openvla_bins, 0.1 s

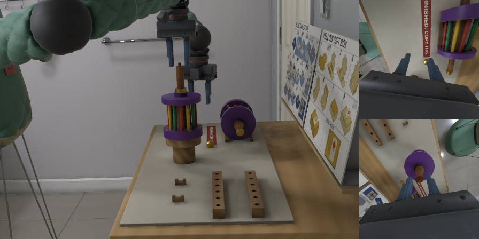R -1 -165 1405, 5 97 25, -97 -1 23, 35. L 70 -66 1649, 5 96 26, 93 5 -36, 45. Camera 509, -5 -97 -26

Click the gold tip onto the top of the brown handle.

127 124 116 128 128 128 81 133 144 117 128 128 128 106
